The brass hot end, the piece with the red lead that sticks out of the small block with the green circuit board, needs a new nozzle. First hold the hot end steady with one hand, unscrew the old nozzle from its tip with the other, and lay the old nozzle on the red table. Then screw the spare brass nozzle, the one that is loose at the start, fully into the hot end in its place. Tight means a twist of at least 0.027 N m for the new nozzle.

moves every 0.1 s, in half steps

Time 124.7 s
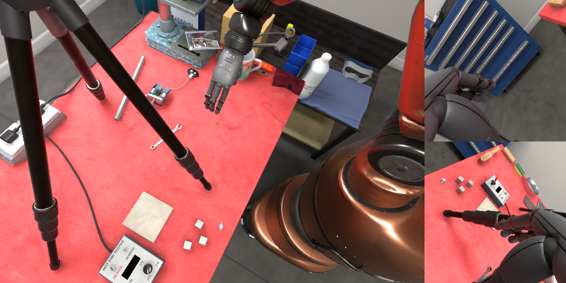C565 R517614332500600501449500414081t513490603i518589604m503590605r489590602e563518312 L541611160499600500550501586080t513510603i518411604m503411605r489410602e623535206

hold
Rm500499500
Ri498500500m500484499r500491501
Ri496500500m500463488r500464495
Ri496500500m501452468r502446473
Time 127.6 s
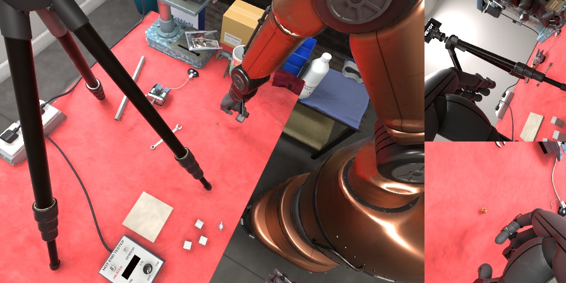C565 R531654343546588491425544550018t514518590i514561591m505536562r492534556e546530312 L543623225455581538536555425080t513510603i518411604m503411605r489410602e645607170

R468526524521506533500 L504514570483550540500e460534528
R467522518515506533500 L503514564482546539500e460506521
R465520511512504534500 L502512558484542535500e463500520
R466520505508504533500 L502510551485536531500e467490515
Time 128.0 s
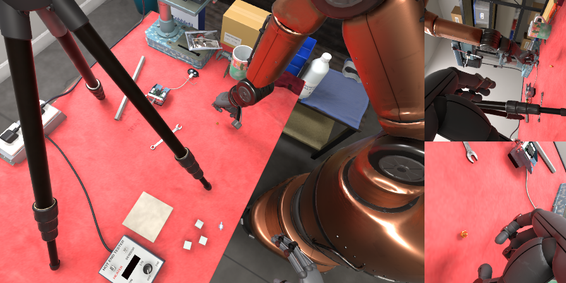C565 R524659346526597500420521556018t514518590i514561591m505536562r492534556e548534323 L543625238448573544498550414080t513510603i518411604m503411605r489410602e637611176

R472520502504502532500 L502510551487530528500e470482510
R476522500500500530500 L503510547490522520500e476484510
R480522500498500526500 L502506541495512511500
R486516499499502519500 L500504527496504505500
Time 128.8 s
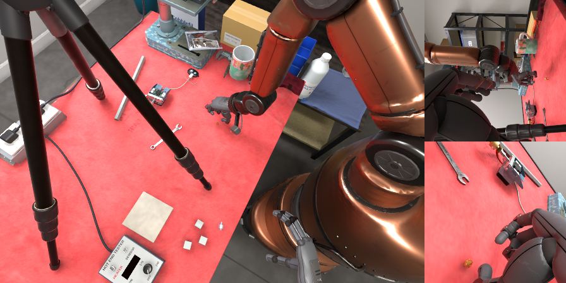C565 R517665346500600500418500558018t514518590i514561591m505536562r492534556e548543334 L544628249445569547475541412080t513510603i518411604m503411605r489410602e631608178

R500506503500498500500t500502500i500498500
R502518504500494500500t501508498i501492498m500500498r500500498
R504528505500490500500t501504499i501496499m500500499r500500499
R504532505500490500500t500499500i500501500m500500501
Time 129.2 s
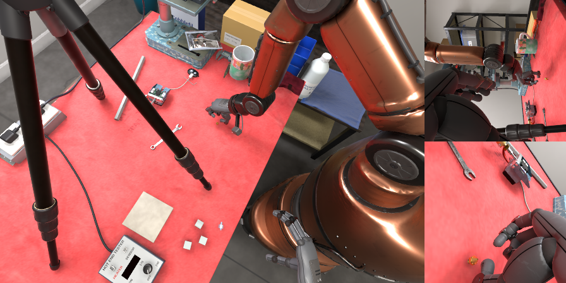C565 R517668347500600500416500554010t514523589i515556590m505537561r492534555e548547337 L544628249445569547476541412080t513510603i518411604m503411605r489410602e631608178

R505530504500492500500r500500501
R503526502i499503501m500500501
R502522501
R500516500
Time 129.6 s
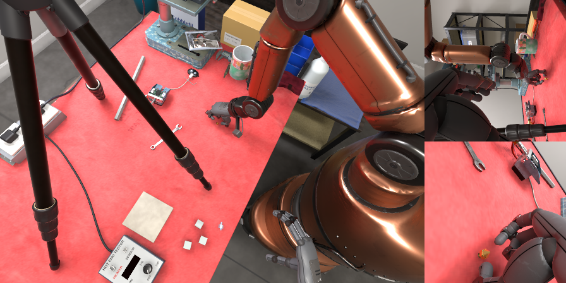C565 R518675348500600500414500551016t514520590i514559591m505536563r492534555e547553340 L544628249445569547476541412080t513510603i518411604m503411605r489410602e631608178

R501510498
hold
R500500500
hold
Rt500501500i500499500
R497498500t501504500i501495500
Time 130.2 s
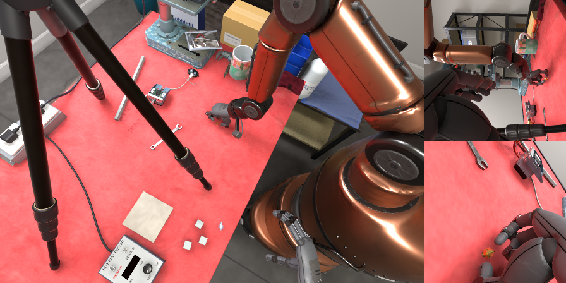C565 R518676347500600500414500551016t514519590i514559591m505536562r492534555e546554340 L544628249445569547476541412080t513510603i518411604m503411605r489410602e631608178

R496498502
R496498502t501504500i501495500
Ri500495500
Rt500502500i500495500
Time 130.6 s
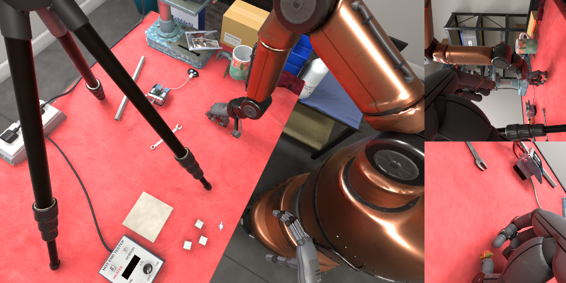C565 R517676348500600500414500551009t515524590i515553591m505536562r492534555e546554340 L544628249445569547476541412080t513510603i518411604m503411605r489410602e631608178

Rt499497500i500495500
Ri500495500
Ri501495500
Ri501495500
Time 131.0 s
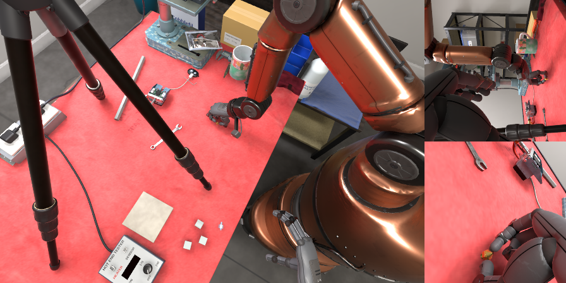C565 R517676348500600500414500551008t514521590i515548592m505536562r492534555e546554340 L544628249445569547476541412080t513510603i518411604m503411605r489410602e631608178

Ri500495500
Rt500501500i500499499
Rt501506499i501496498m500500499r500500499
Rt500504501i500498500m500501500r499500500
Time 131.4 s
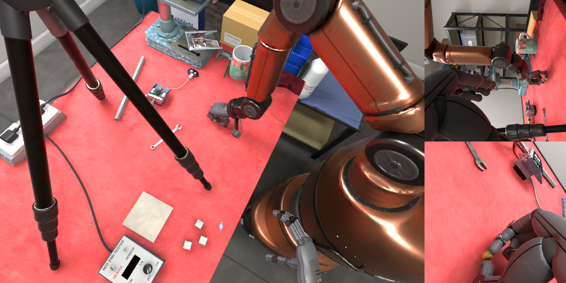C565 R517676348500600500414500551005t514522590i516544591m505536562r492534555e546554340 L544628249445569547476541412080t513510603i518411604m503411605r489410602e631608178

Rt501504500m500500501r500500501
Rt500501499i500499499m500500501r500500501
Rt501502498i501496497m500500499r500500498
Rt500503499i501494497m500500497
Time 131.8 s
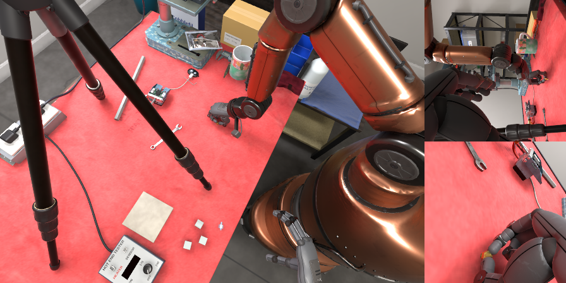C565 R517676348500600500414500551002t514525590i516544591m505536562r492534556e546554340 L544628249445569547476541412080t513510603i518411604m503411605r489410602e631608178

R500488500t500505499i501494497
R501470498500498500500m500500497r500500498
R503456492500488500500t500506497i501493495m500500497r500500498
R507448483500470500500i502492495r500500498
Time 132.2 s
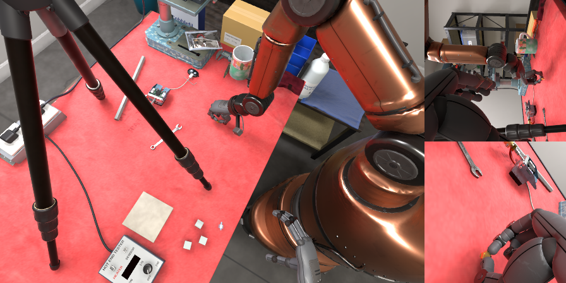C565 R517670347500600500412500548002t515526591i517543592m505537559r491534553e548548338 L544628249445569547476541412080t513510603i518411604m503411605r489410602e631608178

R514460463500454500500t500508496i501491494m500500498r500501498e517460483
R522480442500442500500e501480481
R525496424500434500500t501510495i501490493m500500498r500501498e494494488
R528500421500432500500
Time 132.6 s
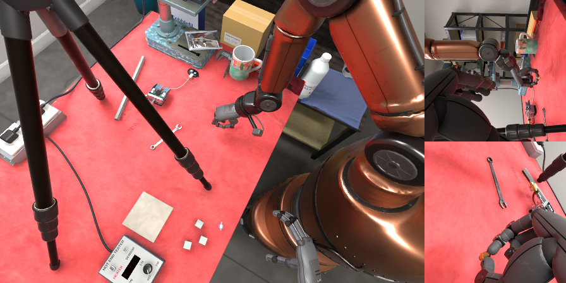C565 R522665335500600501400500508002t514526591i516543592m506537557r491535550e550543335 L544628249445569547476541412080t513510603i518411604m503411605r489410602e631609178

R529500422499432502500t501511494i502489492m500500498r500501498
R530500421497432500500
R528502421498434499500t502512494i502488492m500501498r500501498
R528502421500434500500
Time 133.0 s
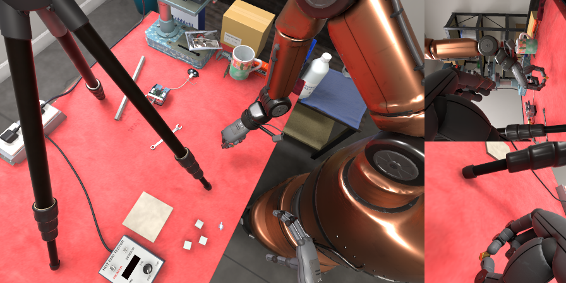C565 R527665320500600500407500464002t514526591i516543592m506537555r491536549e549543334 L544628249445569547476541412080t513510603i518411604m503411605r489410602e631608178

R529500422500434500500
R528500424498436499500
R525500429498440499500
R523500435500444500500
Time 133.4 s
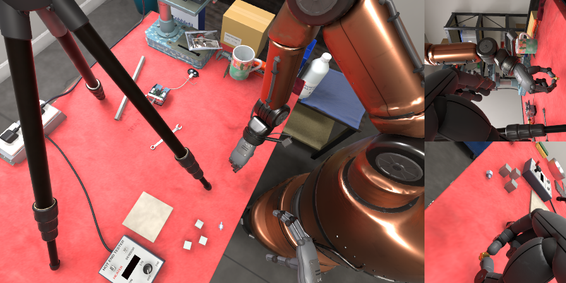C565 R533665303500600500436500424002t514525592i516543592m506538554r491536547e545544331 L544628249445569547476541412080t513510603i518411604m503411605r489410602e631608178

R521508444500452500500
R517520456500464500500
R510530473500478500500
R504536488498490499500e484540515
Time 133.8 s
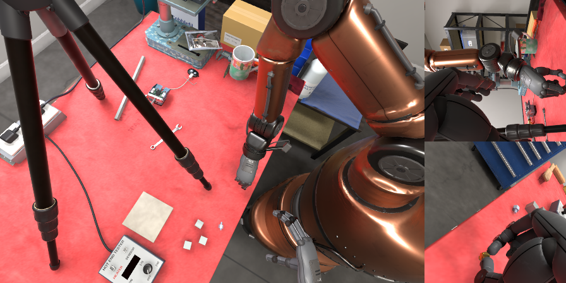C565 R537669291500600500465500406002t514525592i516543592m506538554r491536547e540548328 L544628249445569547476541412080t513510603i518411604m503411605r489410602e631608178

R502528497
hold
hold
hold
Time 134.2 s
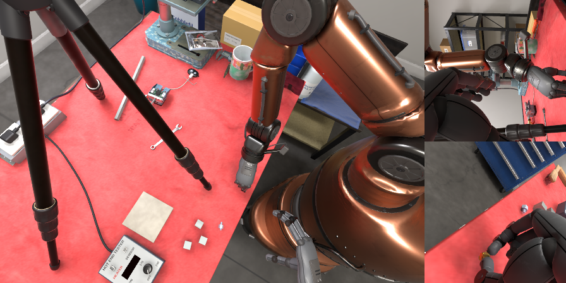C565 R538673291500600500466500406002t514525592i516543592m506538554r491536547e539553330 L544628249445569547476541412080t513510603i518411604m503411605r489410602e631608178

hold
R498506499510500497500
R498512499518500493500
R500512497515500493500
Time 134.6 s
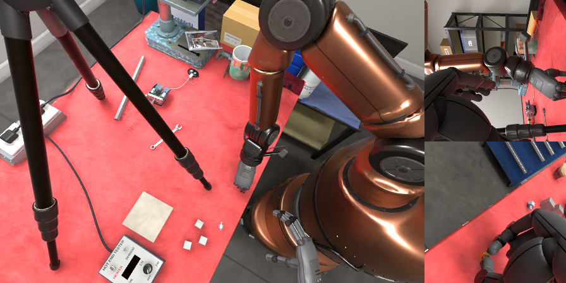C565 R538675291503600508466508406002t514525592i516543592m506538553r491536547e537552328 L544628249445569547476541412080t513510603i518411604m503411605r489410602e631608178

R500510500
R502508501t501513493i503488491m500500499r500500499
R502508501
hold
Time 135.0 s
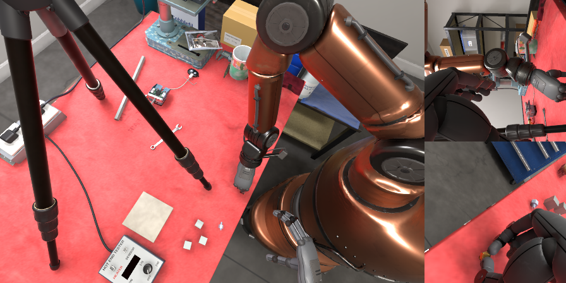C565 R537675291504600509466510407002t514525591i516543592m506538553r491536547e536553326 L544628249445569547476541412080t513510603i518411604m503411605r489410602e631608178

hold
Rt501510495i502491494
Rt500503498i501497498
Rt500499500i500501500
Rt500496500i499503500
Rt500494501i499505501
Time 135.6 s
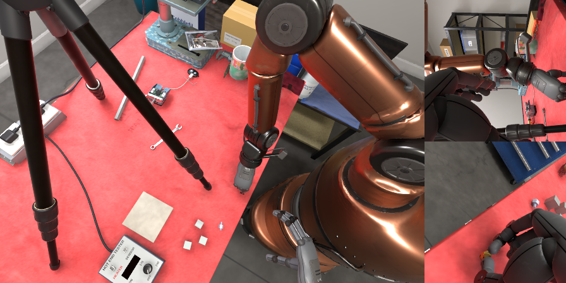C565 R538676291504599509466510407003t514525590i516544591m506538553r491536547e536553326 L544628249445569547476541412080t513510603i518411604m503411605r489410602e631609178

Rt499487500i498517500m500499504r500499504
Rt499491500i498514500m500498506
Rt500499499m500498506r500499504
Rt500505500m500500505r500499505
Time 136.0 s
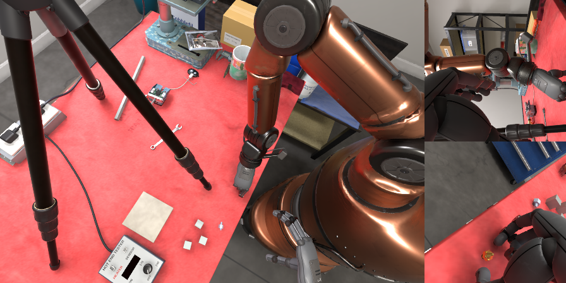C565 R538676291504600509466510407020t513515591i514559592m506536558r491535550e536554326 L544628249445569547476541412080t513510603i518411604m503411605r489410602e631608178

Rm500501504
Rr500499504
Ri500499500
Rm500500501
R500498500
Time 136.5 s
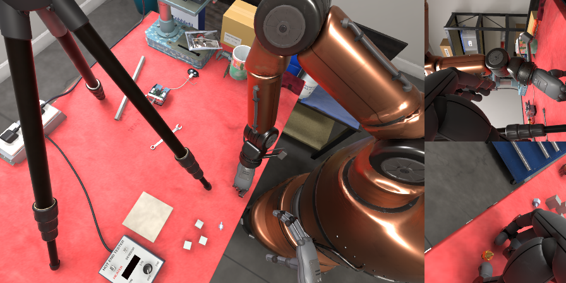C565 R538676291504600509466510407015t514520591i514559592m506537562r491534555e536554326 L544628249445569547476541412080t513510603i518411604m503411605r489410602e631608178

R502488501
R500476503
R500466503
R502464501
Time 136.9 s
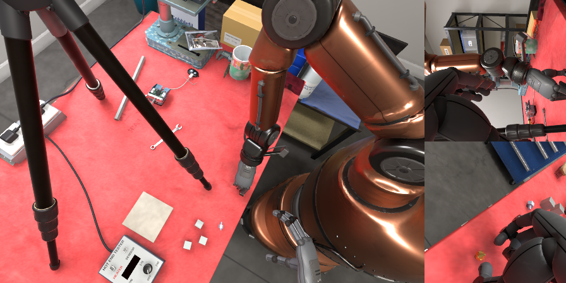C565 R538673291504600509466510407015t514520591i514558592m506536562r491534555e538549326 L544628249445569547476541412080t513510603i518411604m503411605r489410602e631608178

R502476501
hold
hold
hold
Ri500501502m500500501
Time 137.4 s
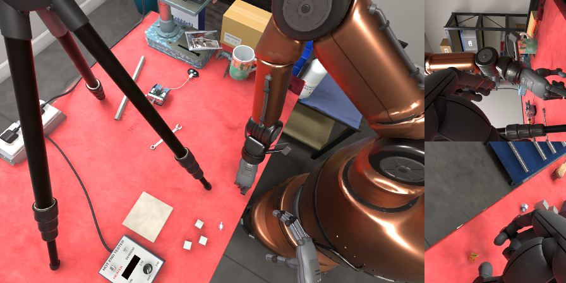C565 R538669291504600509466510407015t514520591i514558592m506536562r491534555e540546325 L544628249445569547476541412080t513510603i518411604m503411605r489410602e631608178

Rt501495506i500508508m499501510
Rt500484513i501519513m498510528
Rt502476513i504526511m499533540
Rt499474506i504522504m500550532
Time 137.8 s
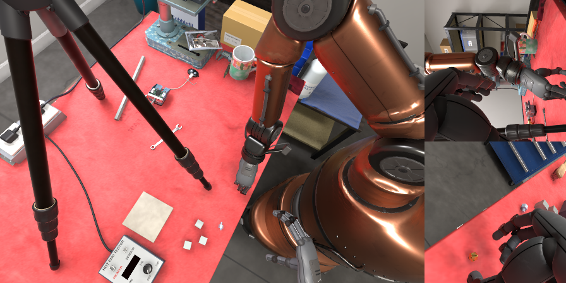C565 R538669291504600509466510407042t514507603i515577605m504544589r491534555e540546325 L544628249445569547476541412080t513510603i518411604m503411605r489410602e631608178

Ri505511500m501541516
Ri503503499m502526502
Rt499497499m501511499
Ri501502499m500505500
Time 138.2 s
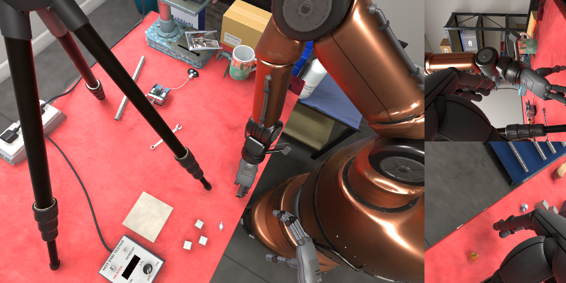C565 R538669291504600509466510407081t513490603i519587605m505586605r491534555e540546325 L544628249445569547476541412080t513510603i518411604m503411605r489410602e631608178

Rm500502500
hold
R500496503t500509501i500497500m500493500
R499480514500506503500t500517501i500490500m500487500
R495464531501514506500t500516501m500487500
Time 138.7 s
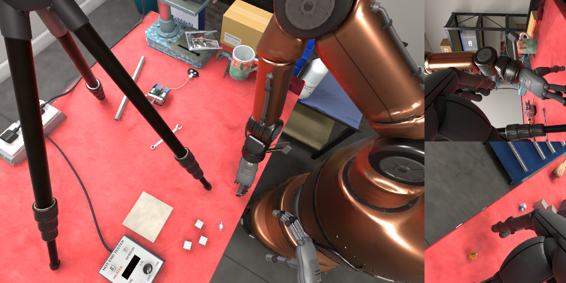C565 R538668292504600509465510407078t513494604i519583606m505586605r491534555e541544326 L544628249445569547476541412080t513510603i518411604m503411605r489410602e631608178

R482456549501528508500t500514500m500488500
R470458562502544514500t500513500i501494499m500488500
R457464570501554518500t499512500i501490499m500488500
R449468574500558520500t500506500i500489500m500488500
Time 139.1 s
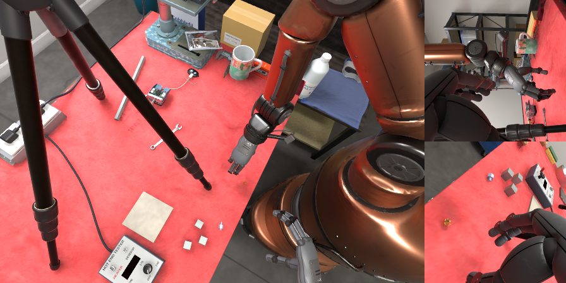C565 R531658305496599510437506422043t513514604i520571605m505568605r491534555e549535326 L544628249445569547476541412080t513510603i518411604m503411605r489410602e631608178

R447470576500558520500t500503500i500490500m500495500
R449470574499558519500t500502500i500495500m500496500
R444470573497558520500t500499500i500499500m500499500
R441474571496558522500t500507499i500497499m500495499r500500499
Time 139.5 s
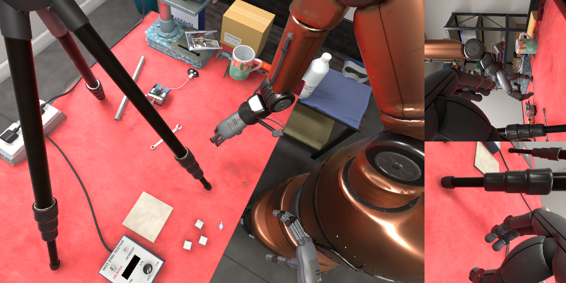C565 R519651322487598513410493457032t513517604i520562605m505562605r491534555e552532326 L544628249445569547476541412080t513510603i518411604m503411605r489410602e631608178

R436484565494558522500t500502500i500498500m500499500r501500500e496512512
R426494557491558523500t501510498i499494499m500496499r500500499e487524515
R421500551491558523500t500498501i500500501m500501501r500500501
R416504548491558523500i500501500
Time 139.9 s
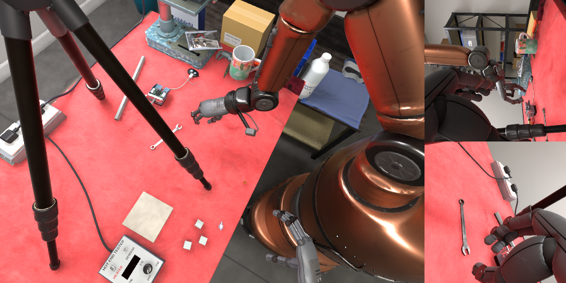C565 R503649335476596515403476501023t513523603i520558605m505558605r492534555e550536328 L544628249445569547476541412080t513510603i518411604m503411605r489410602e631609178

R416506548488556523500
R417506546487554525500i500501500m500501500
R418506544486552522500t500499500
R421506541486546519500e472540502
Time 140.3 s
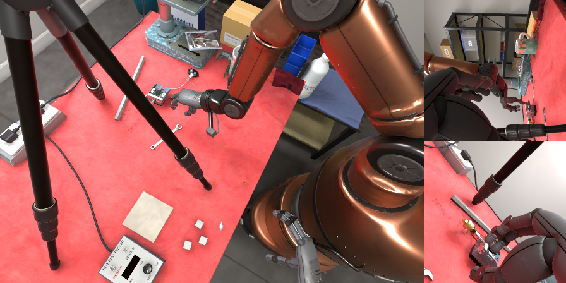C565 R484651346466593517418462542030t513518605i520561605m505560605r491534556e542545328 L544628249445569547476541412080t513510603i518411604m503411605r489410602e631608178

R429506537489532515500e478538506
R437508536496520509500e480536503
R444512529499510504500e482534501
R452516522
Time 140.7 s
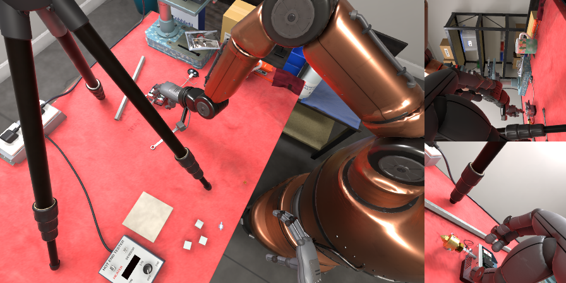C565 R470653354462591519429459558030t513518605i520561605m505560605r491534556e538553329 L544628249445569547476541412080t513510603i518411604m503411605r489410602e631609178

R462520515
R474522508
R486512505
hold
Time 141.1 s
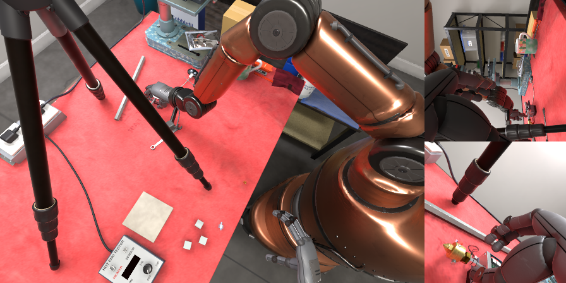C565 R463657356462591519429459558030t513518605i520561605m505560605r491534556e535559329 L544628249445569547476541412080t513510603i518411604m503411605r489410602e631608178

hold
hold
hold
R495512511500496500500
R487524521500492500500
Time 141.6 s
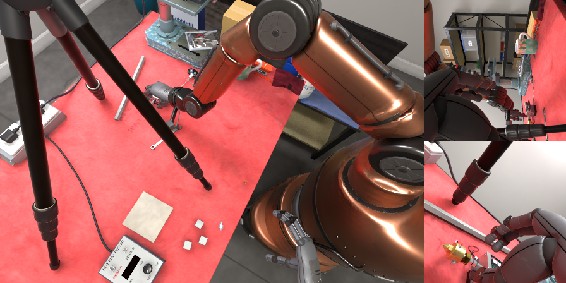C565 R463658357462591519429458557030t513518605i520561605m505560605r491534556e535560330 L544628249445569547476541412080t513510603i518411604m503411605r489410602e631608178

R485532521
R485534514
R485534507499498502500
R486532505
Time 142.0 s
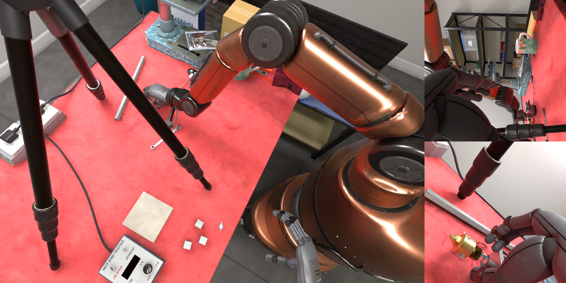C565 R459665360461591517427459555030t513518605i520561605m505560605r491534556e534568332 L544628249445569547476541412080t513510603i518411604m503411605r489410602e631608178

R488526506
R492520504
R496512502
hold
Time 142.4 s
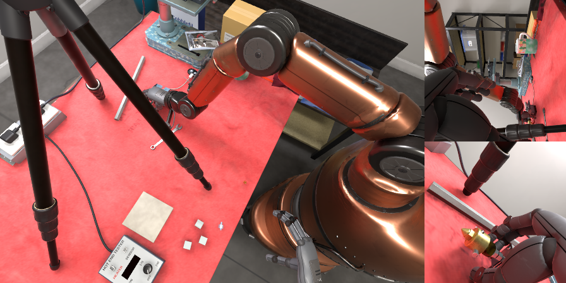C565 R457669361461590517427458555030t513518605i520561605m505560605r491534555e533573332 L544628249445569547476541412080t513510603i518411604m503411605r489410602e631608178

hold
Rt500506500i500495500m500495500
hold
Rt500506500i500495500m500495500
Rt500505500i500495500m500495500
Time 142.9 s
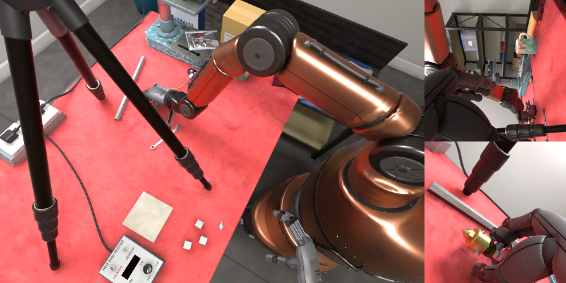C565 R457669361461590517427458555020t513523605i520556605m505556605r491534555e533573332 L544628249445569547476541412080t513510603i518411604m503411605r489410602e631608178

Rt500505500i500495500m500495500
Rt500505500i500495500m500495500
Rt500505500i500495500m500495500
Rt500506500i500495500m500495500
